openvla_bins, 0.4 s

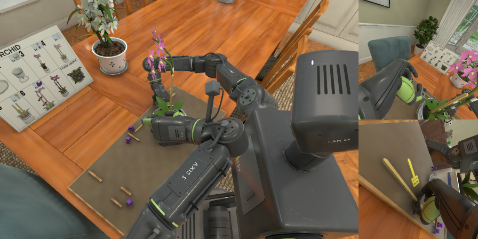R -100 -46 1020, -33 82 46, 83 49 -28, 0, tips 18 35 106, 19 53 107, 6 45 65, -10 42 57, -22 42 52. L -53 -13 569, -28 -29 91, 95 -20 23, 10, tips 18 -30 106, 18 -65 108, 6 -43 74, -10 -40 66, -22 -38 59. Base. Camera 1573, 7 -60 -80

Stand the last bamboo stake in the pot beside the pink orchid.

128 126 126 128 128 128 0 128 129 128 128 127 128 128 128 128 128 128 128 129 127 129 128 128 128 128 128 128 24 128 128 128 128 128 128 128 128 128 128 128 128 128 128 128 128 128 128
